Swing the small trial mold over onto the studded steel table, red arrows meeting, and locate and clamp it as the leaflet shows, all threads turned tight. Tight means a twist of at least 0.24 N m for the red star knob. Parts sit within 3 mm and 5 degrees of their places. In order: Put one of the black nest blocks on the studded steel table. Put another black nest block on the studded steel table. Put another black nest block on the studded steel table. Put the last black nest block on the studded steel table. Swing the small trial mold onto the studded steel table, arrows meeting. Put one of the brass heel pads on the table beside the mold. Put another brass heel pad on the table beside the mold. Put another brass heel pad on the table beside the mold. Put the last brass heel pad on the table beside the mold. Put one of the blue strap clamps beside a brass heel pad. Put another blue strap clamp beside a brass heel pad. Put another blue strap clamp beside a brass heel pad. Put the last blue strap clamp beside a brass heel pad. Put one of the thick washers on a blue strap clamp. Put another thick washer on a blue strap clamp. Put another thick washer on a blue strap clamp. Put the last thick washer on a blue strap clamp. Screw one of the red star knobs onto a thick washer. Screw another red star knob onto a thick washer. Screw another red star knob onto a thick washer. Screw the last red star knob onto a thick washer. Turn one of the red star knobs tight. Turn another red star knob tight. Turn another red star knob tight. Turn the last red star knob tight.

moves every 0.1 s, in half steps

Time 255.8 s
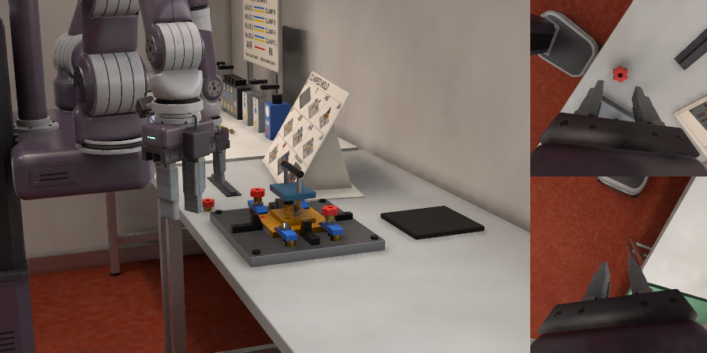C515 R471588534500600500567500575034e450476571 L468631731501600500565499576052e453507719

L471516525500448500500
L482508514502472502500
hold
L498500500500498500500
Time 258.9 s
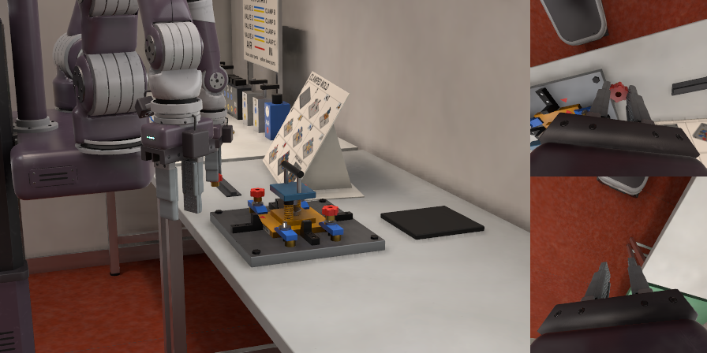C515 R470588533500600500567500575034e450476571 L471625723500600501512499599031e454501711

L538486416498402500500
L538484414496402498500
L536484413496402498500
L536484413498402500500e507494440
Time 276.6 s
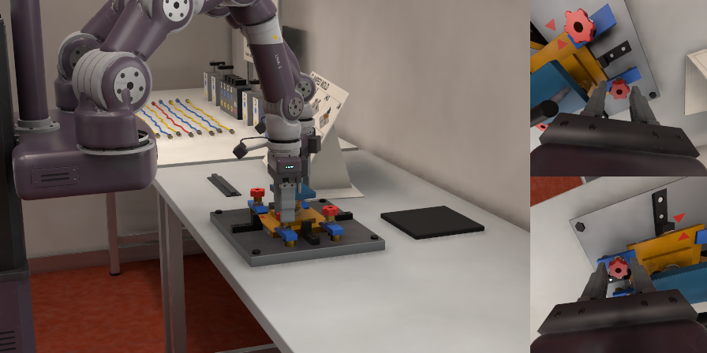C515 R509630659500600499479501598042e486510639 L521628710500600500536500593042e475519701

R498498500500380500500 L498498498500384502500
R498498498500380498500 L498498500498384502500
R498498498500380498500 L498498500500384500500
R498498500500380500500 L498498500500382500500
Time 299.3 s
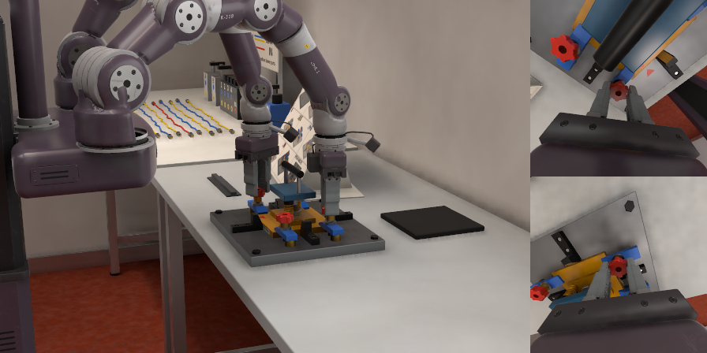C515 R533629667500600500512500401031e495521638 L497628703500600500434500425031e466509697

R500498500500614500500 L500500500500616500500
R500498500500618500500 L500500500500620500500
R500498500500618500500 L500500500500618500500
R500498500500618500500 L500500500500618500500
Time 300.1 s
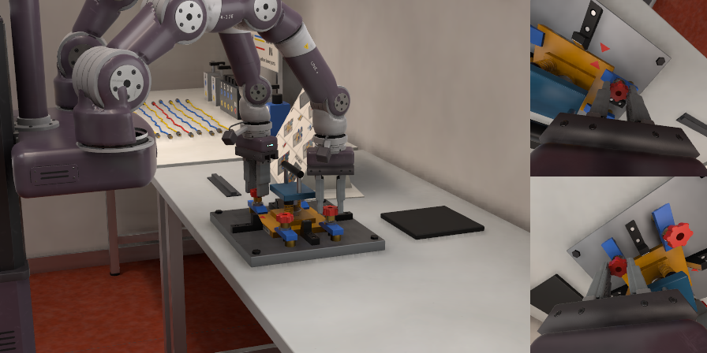C515 R533629667500600500401500514031e495522639 L497629703500600500446500584031e466509697

R498498498502616502500 L502500500500618498500
R498498498502618502500 L502500500500620498500
R498498500502618502500 L502500498500618498500
R498498500502616502500 L502500498500616498500
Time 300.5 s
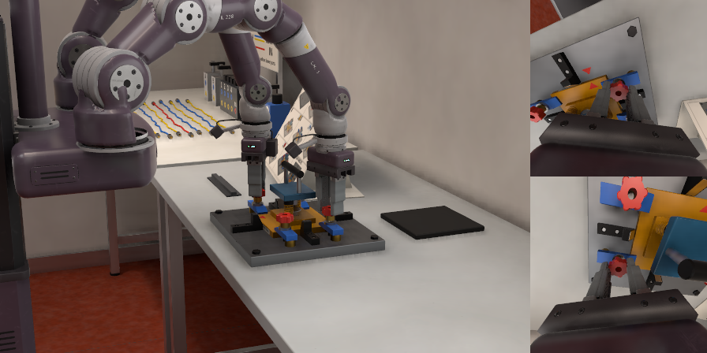C515 R533629667500600499447501585031e495522639 L497629703499600500530500595031e466509697

R498498500502616502500 L502500498500618498500
R498498500502618500500 L502500498500620498500
R498498500502618500500 L502500496500620498500
R498498500502616500500 L502500496500618498500
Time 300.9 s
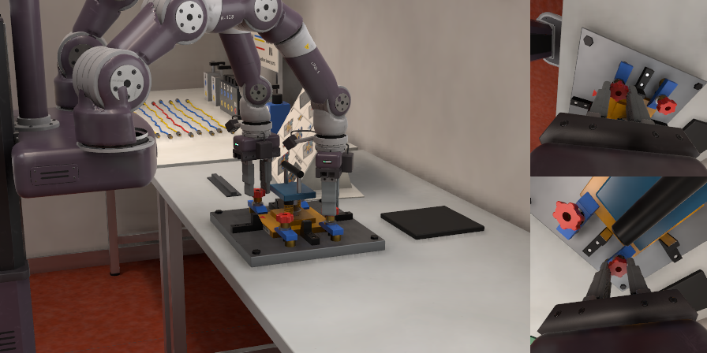C515 R533629667500600499521501598031e495522639 L497629703499600500588500547031e466509697

R498498500504616500500 L502500496498618498500
R498498500504616500500 L502500496498618498500
R498498500502616500500 L500500496500618498500
R498498500502616500500 L500500496500618498500
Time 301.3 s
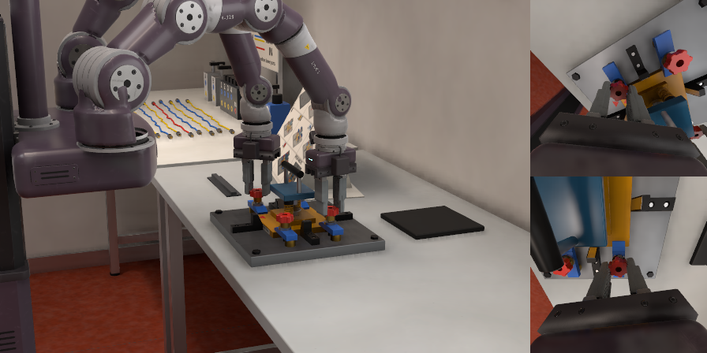C515 R533629667499600499593501538031e495522638 L497629703499600500588501453031e466509697

R498498500502618500500 L500500496500618498500
R498498500502618500500 L500500496500610498500
R498498500502616498500 L500500496498570500500
R498498500502610498511 L498498498498528500511
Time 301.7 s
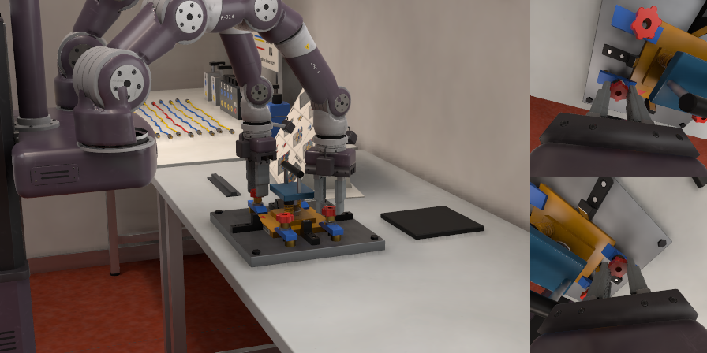C515 R533629667500600500589500454031e495522638 L497629703499600500543500410031e466509697

R500498500502568500500
R498498500500526500500
hold
hold
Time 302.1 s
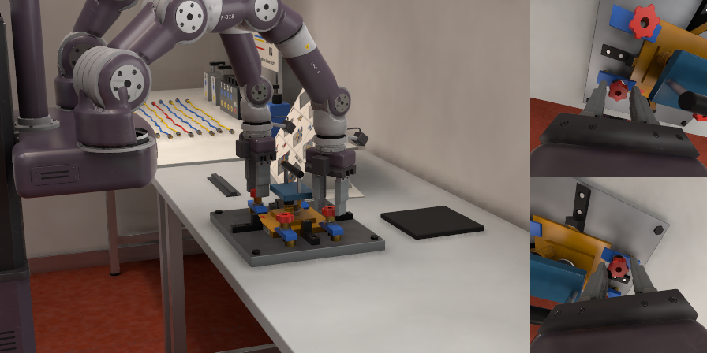C515 R533629667500600500577500436042e495522638 L497629703499600499542500409042e466509697

hold
R498498498500450500500 L500500498500452500500
R498498498500400500500 L500500498500402500500
R498500500500378498500 L498498498500382500500
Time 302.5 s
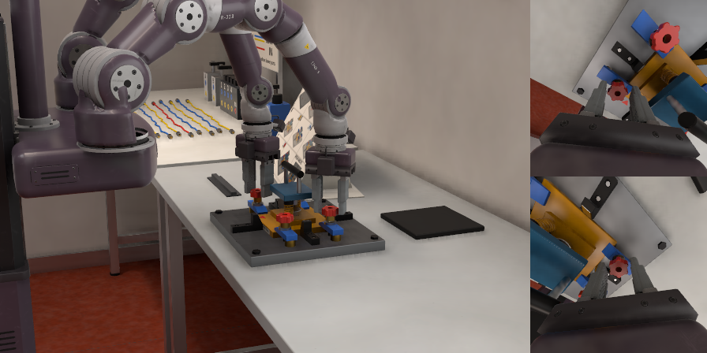C515 R533629667500600500598500478042e495522638 L497629703500600499578500437042e466510697

R498500500500378498500 L498498500500384500500
R498498498500380500500 L498498500500382500500
R498498498500380500500 L498498498500382500500
R498498498500378500500 L498498498500382500500
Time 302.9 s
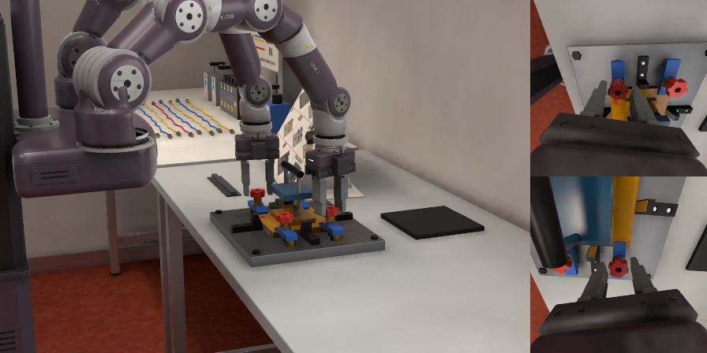C515 R533629667500600500577500563042e495522638 L497629703501600500598500520042e466509697

R498498498500380500500 L498498498500384502500
R498498500500380500500 L498498500500384502500
R498498500500378500500 L498498500500382500500
R498498500500378498500 L498498500500382500500
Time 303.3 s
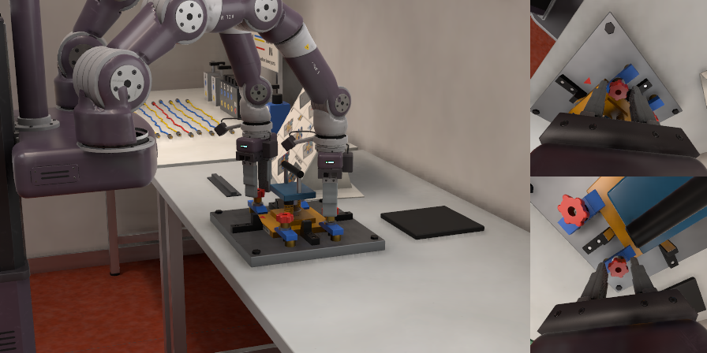C515 R533629667499600500499500600042e495522638 L497629703500600500548500588042e466509697

R498498498500380498500 L498498498500382500500
R498498498498380500500 L498498498500382500500
R500498498498380500500 L498500498498384500500
R500498500500380498500 L498500500498384500500
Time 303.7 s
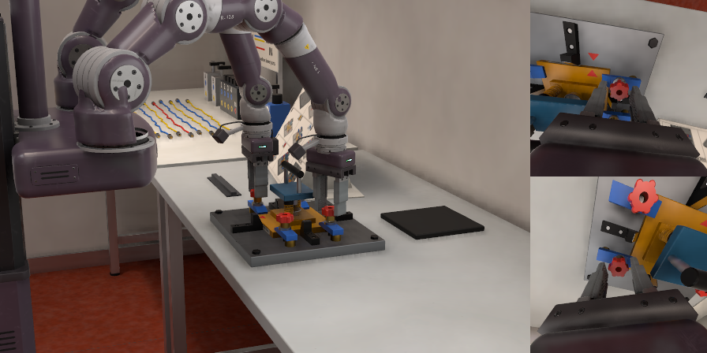C515 R533629667500600500421500562042e495522638 L497629703500600500464500593042e466509697

R498498500500378498500 L498498500500382500500
R496498498500378500500 L498498500500382500500
R498498498500378500500 L498498498500382500500
R500498498500380498500 L498498498500382500500
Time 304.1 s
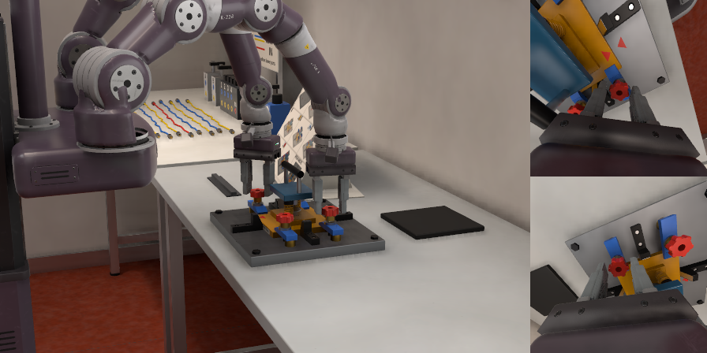C515 R533629667500600500403500476042e495522638 L497629703500600501405500532042e467509697

R498500500500380498500 L498498498498384500500
R498498500500380498500 L498498500498384500500
R498498500500380498500 L498498500500382500500
R498498498498380498500 L498498498500382500500
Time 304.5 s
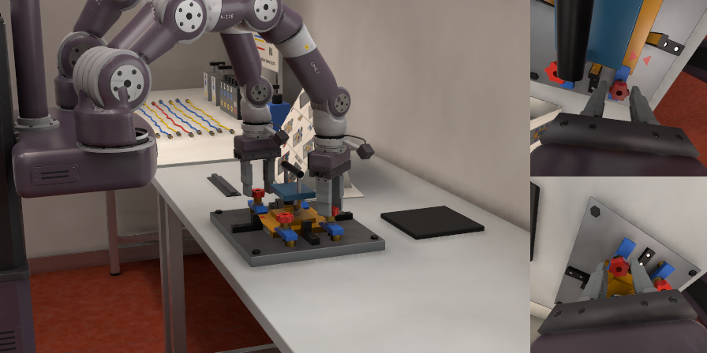C515 R533629667500600500458500409042e495522638 L497629703500600500415500448042e467509697

R498498498498388498460 L498500498500392500460
R498498500500430500460 L498498500500432500460
R498498500500474500466 L500498500500476500467
hold
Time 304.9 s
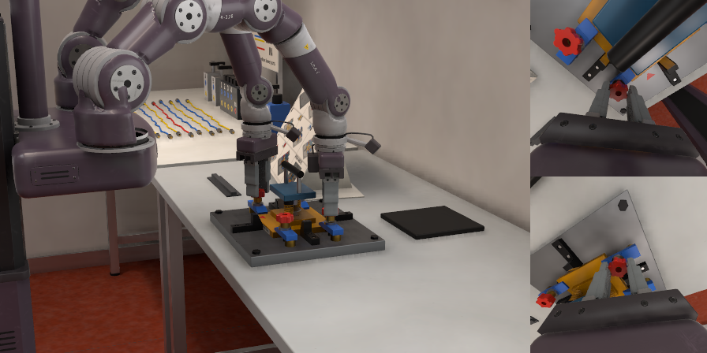C515 R533629667500600500500500400032e495522638 L497629703499600500443499418032e467509697

hold
hold
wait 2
R498498500502546500500 L498498500500548498500
R498498500502594500500 L498498500500598498500
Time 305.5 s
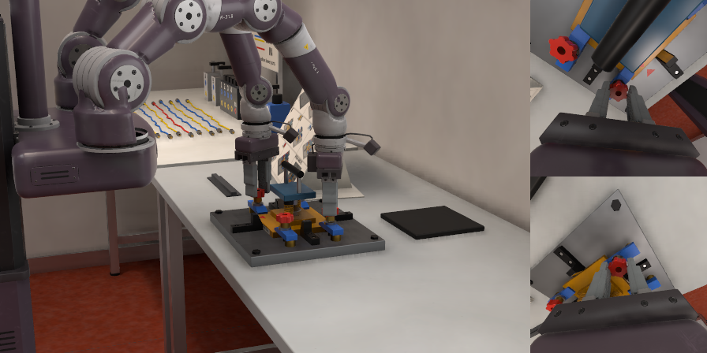C515 R533629667500600500477500403032e495522638 L497629703500600500425500433032e467509697

R498498500500610500500 L500498500502616500500
R498498500500612500500 L500498500502618500500
R498498500502612500500 L500498500500618498500
R498498500502612502500 L500498500500620498500
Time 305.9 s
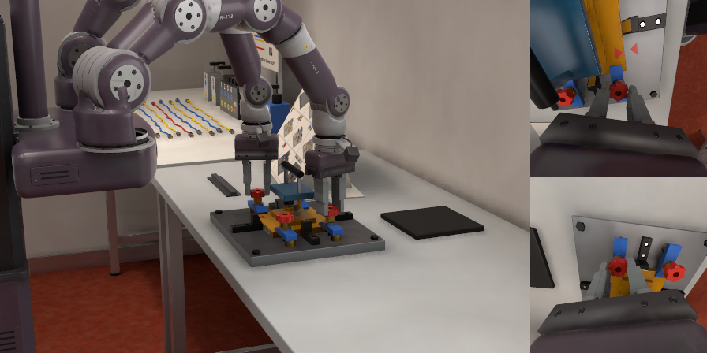C515 R533629667501600500418500442032e495522638 L497629703500600500400500503032e467509697

R498498500502612502500 L500498500500618498500
R498498500500612500500 L502498500500618500500
R498498500500612502500 L502498500500618500500
R498498500502612502500 L502498500500618498500
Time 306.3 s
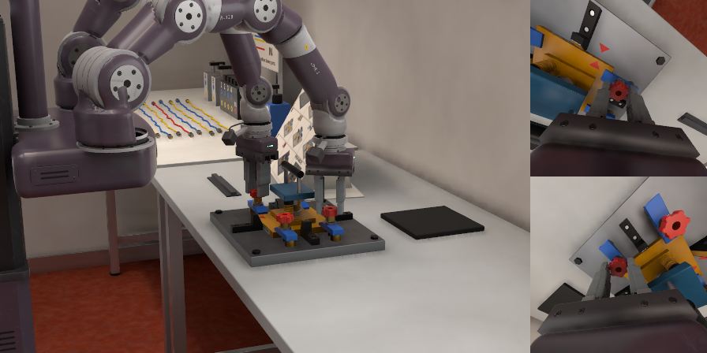C515 R533629667500600499402500522032e495522638 L497629703499600500439500579032e467509697

R498498500502610500500 L502498500500618498500
R498498500502612500500 L502498498500618498500
R498498500502612502500 L502498498500618498500
R498498500502612502500 L500498498500618498500
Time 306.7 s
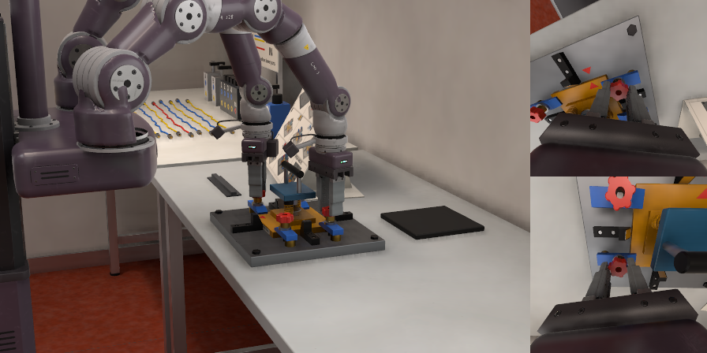C515 R533629667500600499450501587032e495522638 L497629703500600500521500598031e467509697

R498498500502610500500 L500498498500616498500
R498498500502610500500 L500498498500616498500
R498498500502612500500 L500498498500618498500
R498498500502612500500 L500498498500618498500
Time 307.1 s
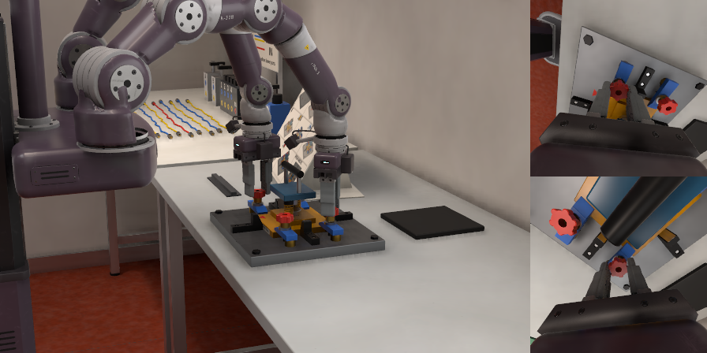C515 R533630667500600499540501592032e495522638 L497629703499600500593501537031e467509697

R498498500502612500500 L500498498500620498500
R498498500502610500500 L500498498500618498500
R498498500502610500500 L500498498500616498500
R498498500500610500500 L500498498500616498500
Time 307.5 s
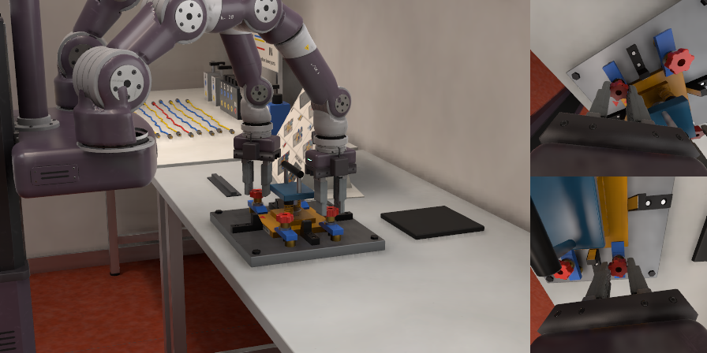C515 R533630667500600500595500532032e495522638 L497629703499600500588501452031e467509697

R498498500500612500500 L502498498498618498500
R498498500502612500500 L502498498498610498500
R498498500502612500500 L502498498498570498500
R498498500500602500510 L502498498498526498511
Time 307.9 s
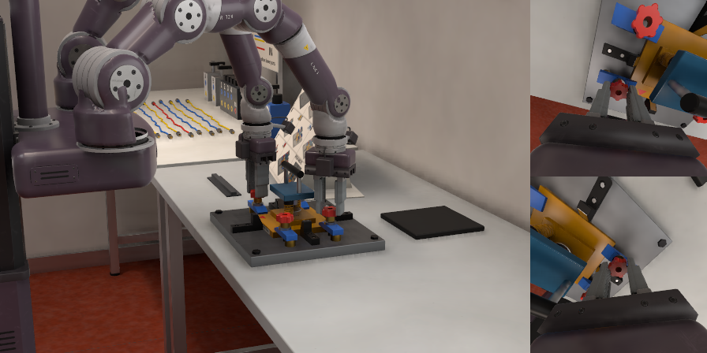C515 R533630667500600500588500452032e495522638 L497629703499600500543501410031e467510697

R498498500500566500500
R498498500500524500500
hold
hold
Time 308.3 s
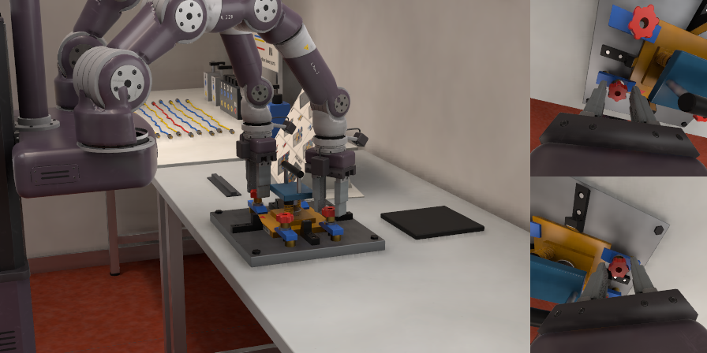C515 R533630667500600500577500436042e495522638 L497629703499600500542500409042e467510697

hold
R498498498500452500500 L498498500500452500500
R500498498500406500500 L498500500500402500500
R500498500500388500500 L498500498500382500500
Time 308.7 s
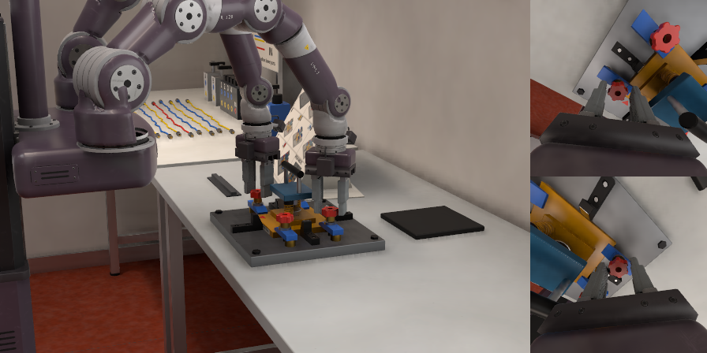C515 R533630667500600500594500465042e495522638 L497629703500600500570500429042e467510697

R498498500500386500500 L498498498500380500500
R496500498500386500500 L498498500500382500500
R496500498500386500500 L498498500500382500500
R498498498500388500500 L498498498500382500500
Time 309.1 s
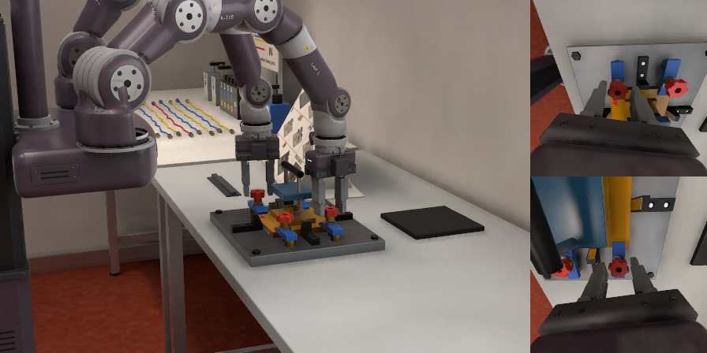C515 R533630667500600500588500547042e495522638 L497629703500600500600500509042e467509697

R498498500500386500500 L498498498500382500500
R498498500500386500500 L498498500500382502500
R498498498500386498500 L498498500498382502500
R498498498500386498500 L498498498500380500500
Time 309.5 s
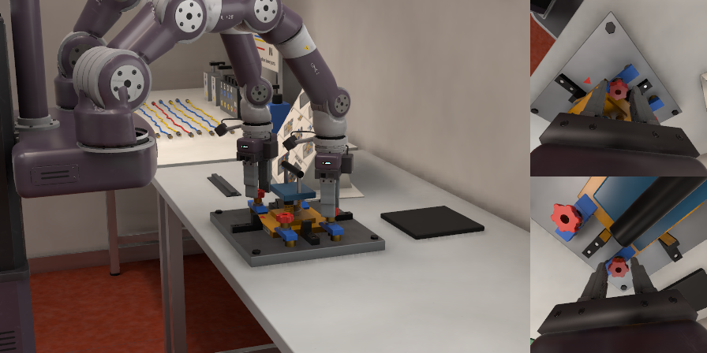C515 R533630667500600500523500597042e495522638 L497629703500600500556500583042e467509697

R498498498500388500500 L498498498500382500500
R498498500500388500500 L498498498500382500500
R500498500500388500500 L498498500500382500500
R500498498500386498500 L498498500500382500500
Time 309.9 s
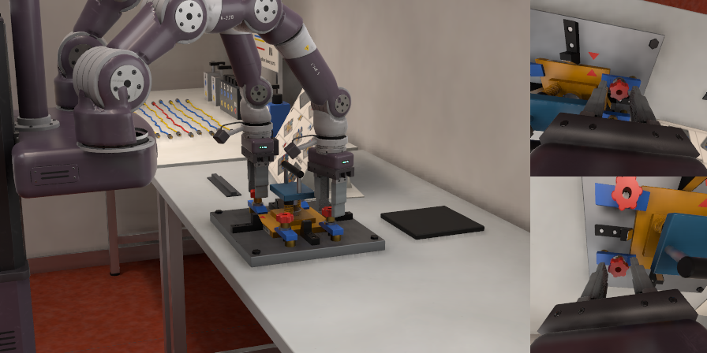C515 R533630667500600500435500576042e495522638 L497629703500600501462499592042e467509697

R498498498500386498500 L498498500498382500500
R496498498498388498500 L498498498498382500500
R498498500498388500500 L498500498500382500500
R498498500500386500500 L498500498500382500500
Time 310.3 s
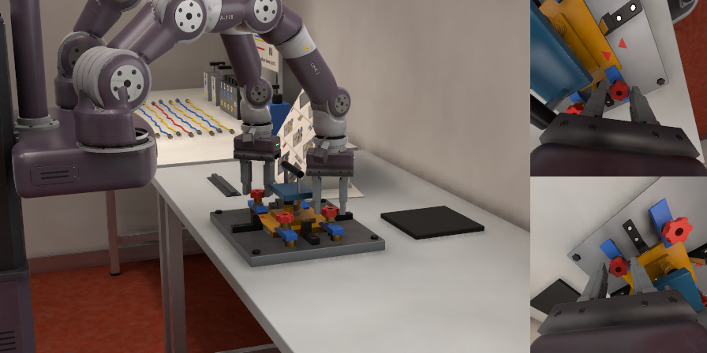C515 R533630667500600500401500512042e495522638 L497629703500600500408500539042e467509697

R498498498500388498500 L498498500500382500500
R498498498500386498500 L498496500500382500500
R498498500500386498500 L498498498500382500500
R498498500500388500500 L500498498500382500500
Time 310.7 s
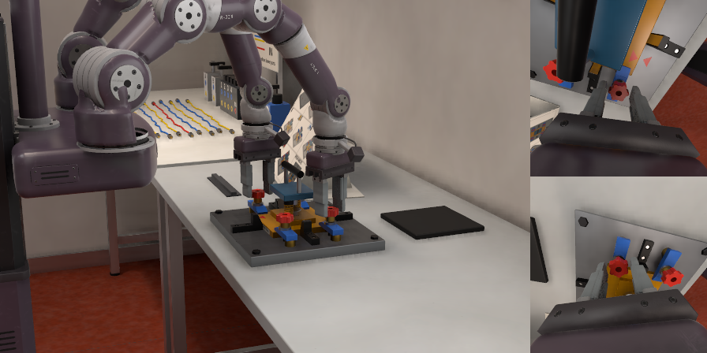C515 R533630667500600500432500426042e495522638 L497629703499600500416499445042e467509697

R498498498498388500500 L500498500500390500500
R500498498500386498500 L498498500500430500500
R498498500500394498460 L498498498500476500460
R498498500500434498460 L498498498500498498460
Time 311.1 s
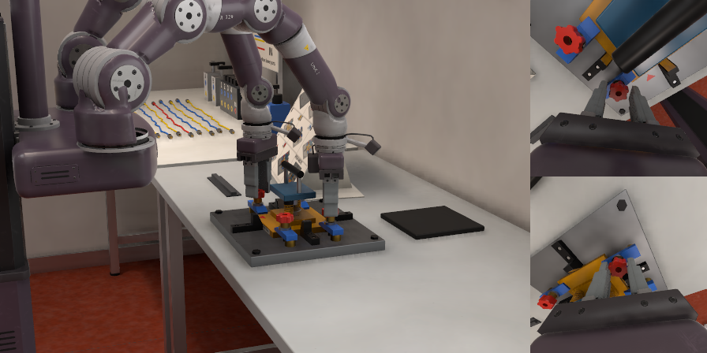C515 R533630667500600500498500400032e495522638 L497629703499600500446499416041e467509697

R498498500500476500468 L498498500500500498460
hold
hold
hold
R498498500500548500500 L498498500502550500500
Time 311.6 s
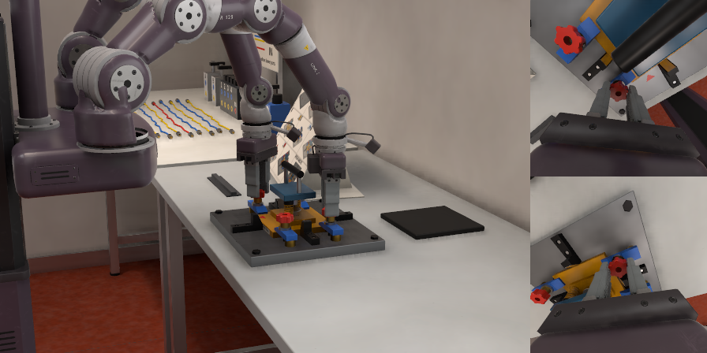C515 R533630667500600500509500400031e495522638 L497629703500600499446499416031e467509697

R498498500500596500500 L498498500502600500500
R498498500500612500500 L498498500502618500500
R498498500500612500500 L500498500502618498500
R498498500502612500500 L500498502500616498500
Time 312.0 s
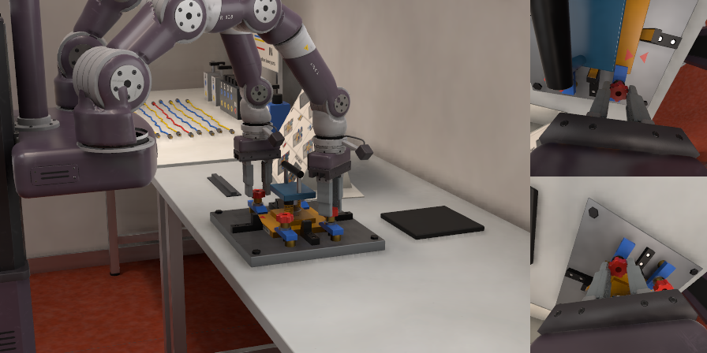C515 R533630667500600500438500422031e495522638 L497629702499600500402499479031e467509697

R498498500502614500500 L500498502500620498500
R498498500502614500500 L502498502500620498500
R498498500500614502500 L502498502502618498500
R498498500500614502500 L502498500500618498500
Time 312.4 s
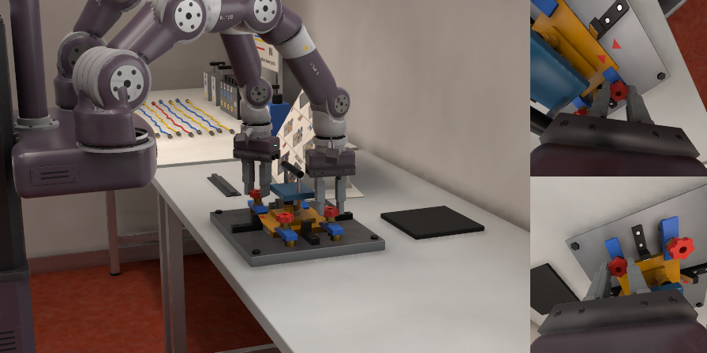C515 R533630667500600500400500495031e495522638 L497629703499600500422499562031e467509697

R498498500502614502500 L502498500500618498500
R498498500502614502500 L504498500500618498500
R498498500502614502500 L504498500500620498500
R498498500502612502500 L504498498500618498500
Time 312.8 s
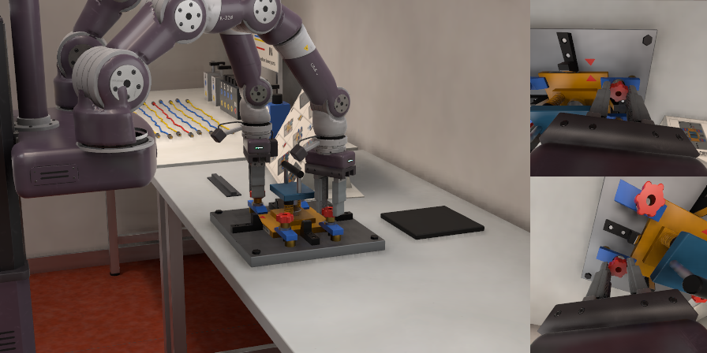C515 R533630667500600499430501572031e495523639 L496629703499600500498500600031e467509697

R498498500502612500500 L504498498498618498500
R498498500502614500500 L504498498498620498500
R498498500504614500500 L504498496498618498500
R498498500504614500500 L502498496498618498500
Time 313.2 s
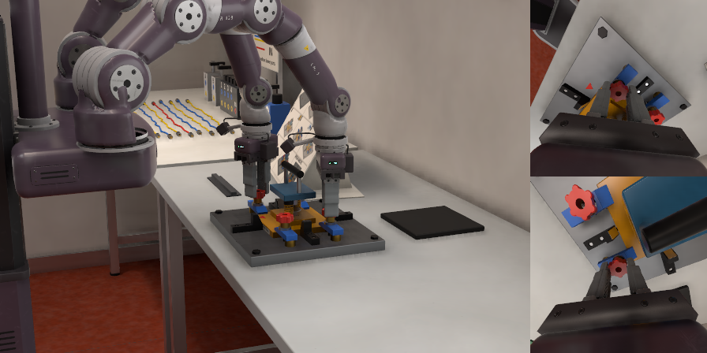C515 R533630667500600499507501600031e495523638 L497629703499600500576500565031e467509697

R498498500502614500500 L502498496498618498500
R498498500502614500500 L502498496498618498500
R498498500502614500500 L502498496498618498500
R498498500502614500500 L500498496498618498500
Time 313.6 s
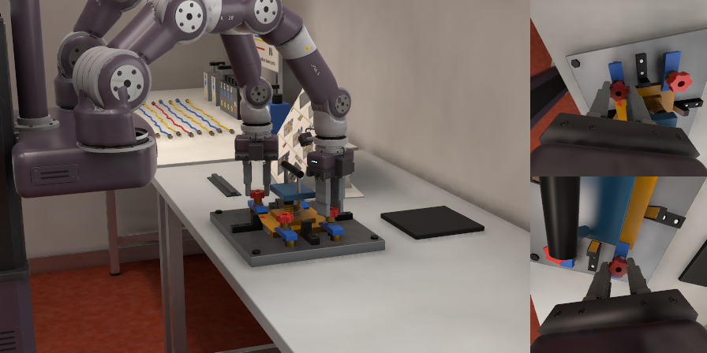C515 R533630667499600499579501561031e495523638 L497629703499600500599501483031e467510697

R498498500502614498500 L500498496500620498500
R498498500502614498500 L500498496500620498500
R498498500502612498500 L498498496498610498500
R498498500502612498500 L498498496498568500500
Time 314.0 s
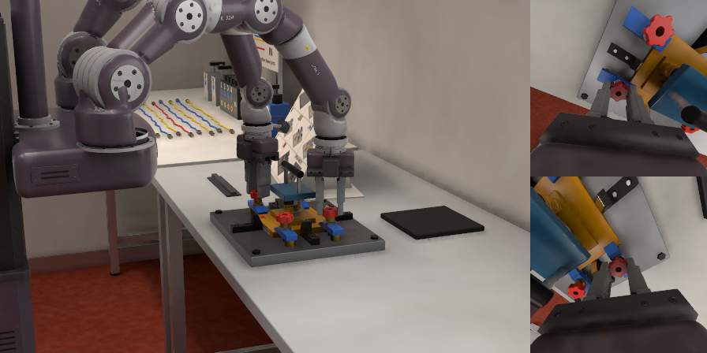C515 R533630667500600500598500482031e495522638 L497629703499600500552500414031e467510697

R498498500502606500511 L498498496500526500511
R498498500500568500500
hold
hold
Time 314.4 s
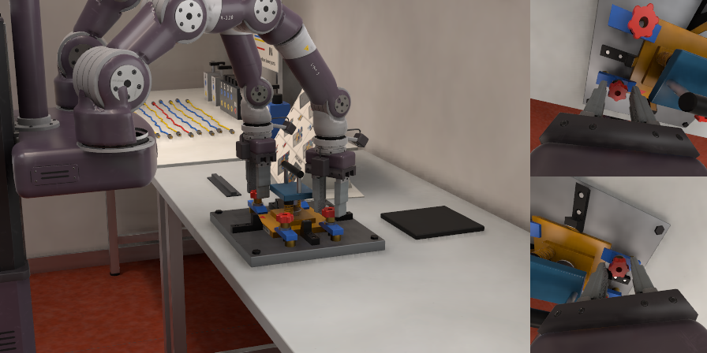C515 R533630667500600500577500436042e495522638 L497629703500600500541501409042e467510697

hold
hold
R498498498500454500500 L498498500498452500500
R498498498500406500500 L498498500498402500500
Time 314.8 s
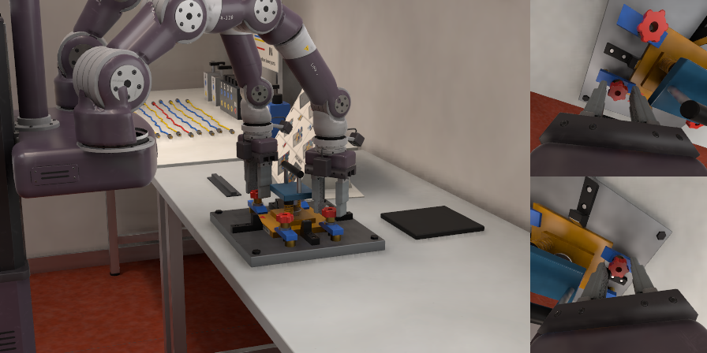C515 R533630667500600500584500446042e495522638 L497629703499600500553500415042e467510697

R498498500500386498500 L498498500500382500500
R498498500500388498500 L498500498500384500500
R498498498500388500500 L498498498500384500500
R498498498500386500500 L498498500500382500500
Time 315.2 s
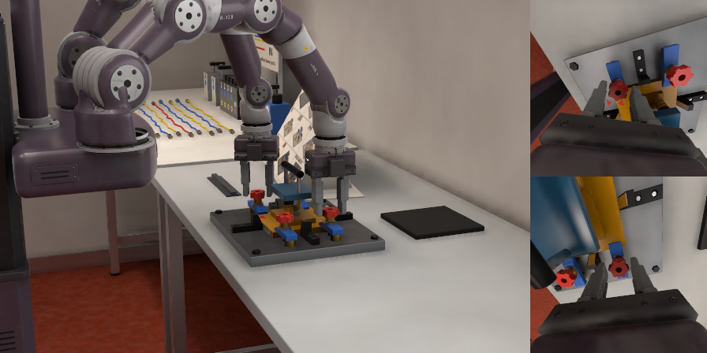C515 R533630667500600500593500537042e495522638 L497629703500600499600500496042e467510698

R498498498500386500500 L498498500500382500500
R498498500500386500500 L498498498500382500500
R498498500500386500500 L500498498500384502500
R498498498500386500500 L500498500500382502500
